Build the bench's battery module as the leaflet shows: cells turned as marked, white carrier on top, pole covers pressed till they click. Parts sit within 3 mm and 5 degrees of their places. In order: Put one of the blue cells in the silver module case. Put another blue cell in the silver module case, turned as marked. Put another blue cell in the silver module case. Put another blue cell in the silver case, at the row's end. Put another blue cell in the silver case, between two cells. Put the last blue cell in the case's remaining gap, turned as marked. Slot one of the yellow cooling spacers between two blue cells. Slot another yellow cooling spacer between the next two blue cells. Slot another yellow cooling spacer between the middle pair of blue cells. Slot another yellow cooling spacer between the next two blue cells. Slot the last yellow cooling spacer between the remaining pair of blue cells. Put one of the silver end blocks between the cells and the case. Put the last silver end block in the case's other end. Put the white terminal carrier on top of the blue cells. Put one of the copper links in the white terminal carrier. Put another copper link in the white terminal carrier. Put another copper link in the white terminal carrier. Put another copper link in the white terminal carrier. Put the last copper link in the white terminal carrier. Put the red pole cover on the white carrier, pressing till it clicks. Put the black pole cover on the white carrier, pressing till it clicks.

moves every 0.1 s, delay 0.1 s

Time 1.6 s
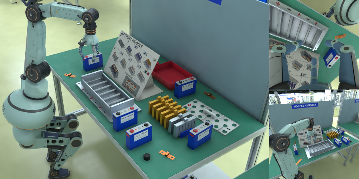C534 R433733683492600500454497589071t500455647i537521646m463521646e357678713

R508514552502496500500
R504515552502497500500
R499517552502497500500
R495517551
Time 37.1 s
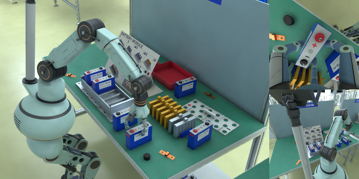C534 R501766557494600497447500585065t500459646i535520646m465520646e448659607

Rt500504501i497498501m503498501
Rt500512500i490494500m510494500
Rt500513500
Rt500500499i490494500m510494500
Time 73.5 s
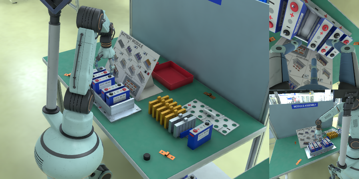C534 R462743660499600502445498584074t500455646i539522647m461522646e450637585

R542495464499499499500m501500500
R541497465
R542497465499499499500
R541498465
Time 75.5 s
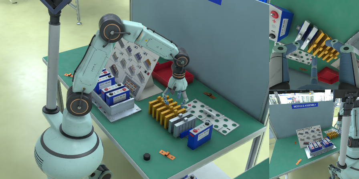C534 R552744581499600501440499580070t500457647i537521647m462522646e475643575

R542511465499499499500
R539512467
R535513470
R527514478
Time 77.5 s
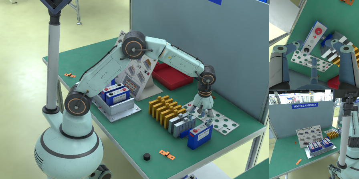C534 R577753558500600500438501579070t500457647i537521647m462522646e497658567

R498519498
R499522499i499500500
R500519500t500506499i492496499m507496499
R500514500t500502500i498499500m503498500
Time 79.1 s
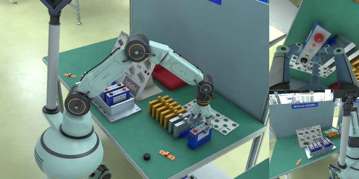C534 R577764557500600499439501579028t500465646i509513640m491513640e501661567

Rt500537483i489479490m511479490
Ri490478490m510478490
Rt500536483i482481484m518481484
hold
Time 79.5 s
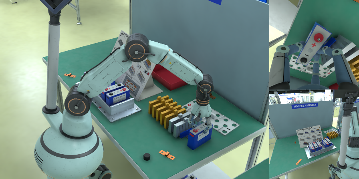C534 R577764558500600499439501579027t500465646i506513640m494513640e500660567

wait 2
R500489500
R500477500
R498464502500502500500
R493453505500506500500
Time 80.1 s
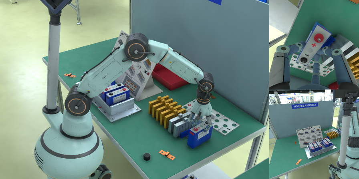C534 R577761557500600500439500579027t500465646i506514640m494513640e499659567

R484450512500513500500
R475456519500519500500
R469462524500525500500
R465467527500528500500
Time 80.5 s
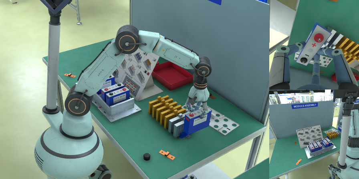C534 R570742563500600500455500589027t500465646i506513640m494513640e488650569

R462471529500530500500
R460475530500531501500
R461479530500531501500
R461482530500532501500
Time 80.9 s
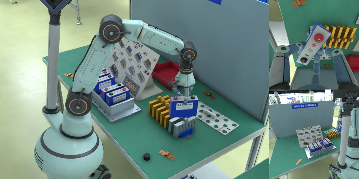C534 R554730575500600500498500600027t500465646i506514640m494513640e471641573

R461484530500532500500
R461486529500531500500
R461487529501531501500
R462488529501530501500
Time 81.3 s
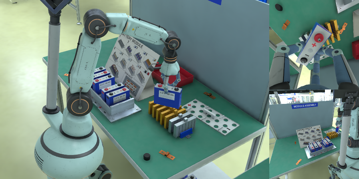C534 R537724589501600499545500589027t500465646i506513640m494513640e455636574

R462490529500531501500
R461491530500531501500
R460492530500531501500
R461493529501531501500
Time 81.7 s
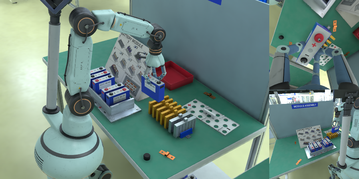C534 R521721602501600499581500559027t500465646i506513640m494513640e443633570

R462495529501531501500
R461496530501531501500
R461497530500531501500
R461498530500531501500
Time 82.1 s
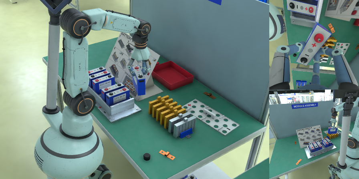C534 R504720615501600499599499515027t500465646i506513640m494513640e437632564

R461500530501531501500
R461501530501531501500
R460503530501531502500
R461505530501531502500
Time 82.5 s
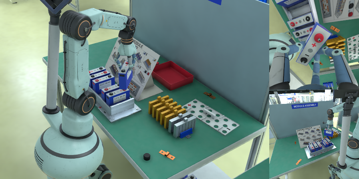C534 R487721628501600499595499468027t500465646i506513640m494513640e439633560

R460509530501532501500
R462513529501530501500
R467519525501526502500
R473525521501521502500
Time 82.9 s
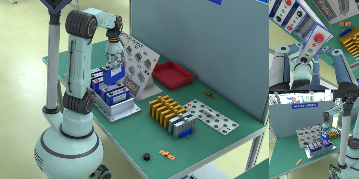C534 R470726641501600499570499429027t500465646i506514640m494513640e445633564

R483531513501513501500
R492533505501506501500
R498527501
R500521500
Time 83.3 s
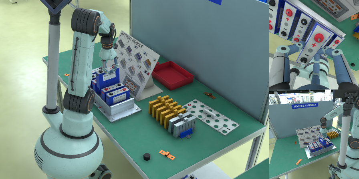C534 R463740647500600499553500415027t500465646i506513640m494513640e448634573

R500510500
hold
hold
R500497499500500500500
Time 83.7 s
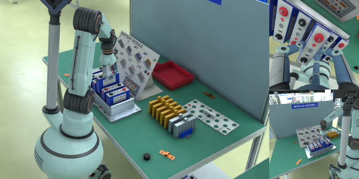C534 R463746647499600500553500415027t500465646i506514640m494513640e449635577

hold
R500498500501500499500
R499501500503499497500
R498504499503499496500
R497506498503499496500
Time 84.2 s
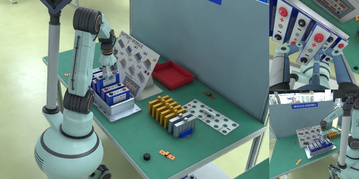C534 R463747647502600501553500415027t500465646i506514640m494513640e449635577

R496507497
R495506497
R497506498500501501500
R501507500499501503500
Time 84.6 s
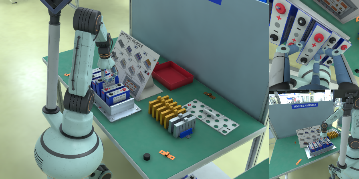C534 R461751647506600504554500416027t500465646i506514640m494513640e449635577

R504510502498500504500
R505513503497500504500
R504512502497500504500
R503507501
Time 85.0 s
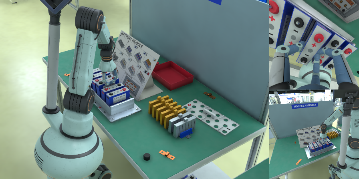C534 R462756647502600501553500415027t500465646i506514640m494513640e450636583

R501501500
hold
hold
hold
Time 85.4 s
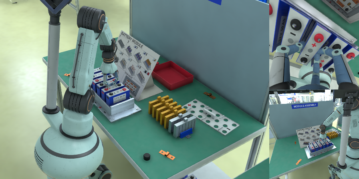C534 R463759648499600499554500416027t500465646i506513640m494513640e451637586

R500500499t500519494i490490493m510490493
Rt500499500i499500500m501500500
Rt500498500i502501500m498501500
hold
R500500500
hold
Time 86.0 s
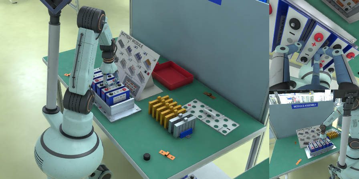C534 R463759647499600499553500416030t500463647i506514641m493514641e451637586

Rt500491500i519507504m481507504
R500498500t500489500i526511505m473508505
R500497500t500488500i531512505m469510505
R500498500t500490500i528509503m474508503
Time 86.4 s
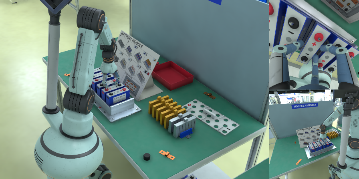C534 R463759648499600499553500415046t500458646i518517643m480517643e451637586

R501493500t500510500i499494503m503494502
R501483500i493494501m508494501
R506475497500496500500t500512500i490495500m510495500
R514470494500490500500t500512500i488494499m512495499
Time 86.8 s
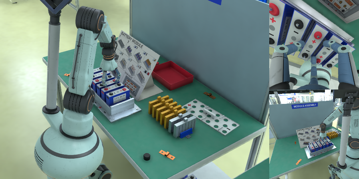C534 R463753647499600499554500416055t500463646i530517647m469517647e451636583

R526471491500483500500t500512500i489494500m511494500
R538478486500476500500t500512500i490494500m511494500
R545485483500471500500t500503499i496498499m504498499
R547492483500469499500t500514495i483490492m517490492
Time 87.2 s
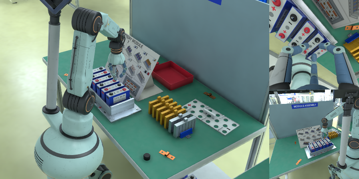C534 R474743643499600500573501432032t500475647i520512647m479512647e449634575

R549498483500469499500t500503499i496497498m505497498
R550502482499468499500t500514494i483490491m517490491
R549506481499468499500t500497503i506503504m495503504
R547508482500469498500t500504499i495498498m505497498
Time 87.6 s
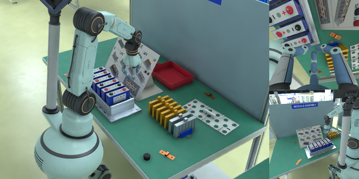C534 R497741634498600499598502479005t500487642i508504641m492504641e450635576

R549511482500468498500t500494504i509506505m491506505
R548514482500469499500i506504503m494504503
R547517483500470499500
R543519484499472498500t500498501
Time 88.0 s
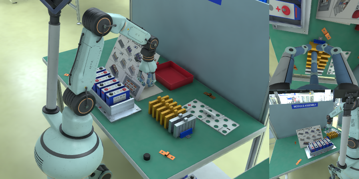C534 R518746626499600500597501526018t500482646i514508645m486509646e458637581

R534520487499477498500
R522520492500485499500
R512515496500492499500
hold
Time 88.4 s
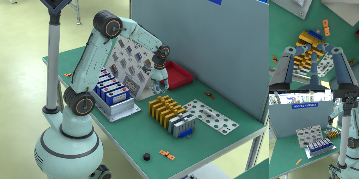C534 R531754621499600500585501553022t500481647i516509646m484510646e469642585

hold
hold
hold
R500506500
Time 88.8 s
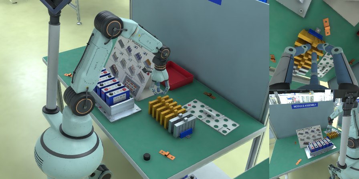C534 R532755620500600500584500554022t500481647i516509646m484510646e470643585

R499512499500501500500
R499513499
R500512500
R500512500t500504498i496497498m504497498
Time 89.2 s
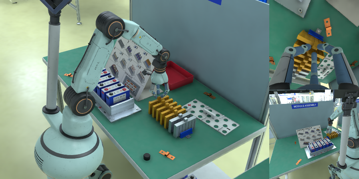C534 R532759620500600499585500553022t500481647i516509646m484510646e471644586

R500511500t500502500i498499500m502499500
Rt500504499i495497498m505497498
R500502500t500507497i491495495m510494495
Rt500501499i498499499m502499499
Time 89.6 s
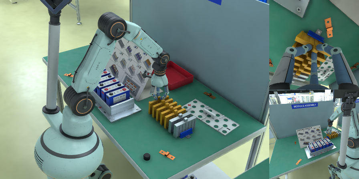C534 R532763620500600499585500553015t500484646i513508645m487508645e474645588

Rt500503499i495498498m505497498
Rt500507497i489495495m511495494
Rt500509496i487493493m514493493
Rt500509496i487493493
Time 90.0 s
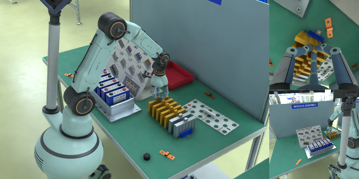C534 R532763620500600499585500553011t500487645i512506645m488506645e474645588

Ri487494493m513494493
hold
hold
R500490500
R500478500
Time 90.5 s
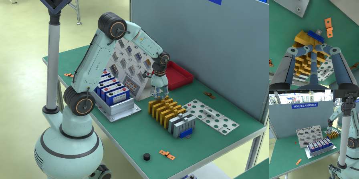C534 R532763620500600499585500553009t500488645i512506644m489505645e474645588

R498466501
R495458503
R488455508
R479458513
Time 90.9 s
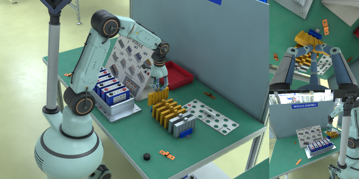C534 R530747621501600500585499553009t500488645i512506644m489505645e467641584

R471461519
R465467522
R462474525
R461479526
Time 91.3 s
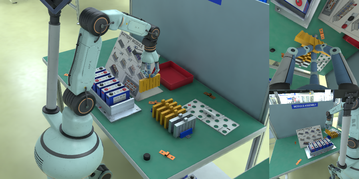C534 R519732629501600499585499553009t500488645i512506644m489506645e456636579

R460483526
R460486525m514495492
R460489525
R457491527t500507496i486495492
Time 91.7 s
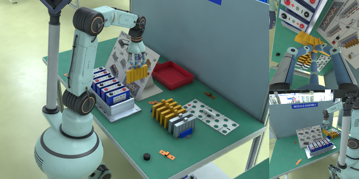C534 R499724641501600499585499553009t500488644i512506644m489506645e450635576

R456493528
R456495528
R455497529
R454499530
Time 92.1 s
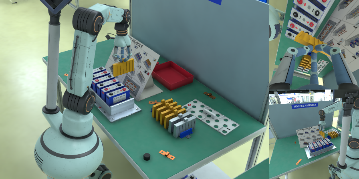C534 R483721652502600499585499553009t500488644i512506644m489506645e449635576

R455502529
R455504528
R455507528
R455510528
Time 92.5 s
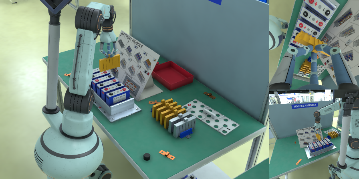C534 R461722666502600499585499553009t500488644i512506644m489506645e449636583

R459515526
R465519523
R477519515
R487518508
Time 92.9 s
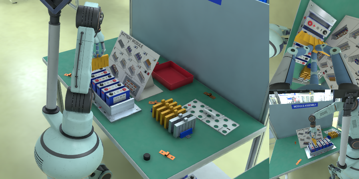C534 R445728677502600499585499553009t500488644i512506644m489506645e447639594

R495511503
hold
hold
hold
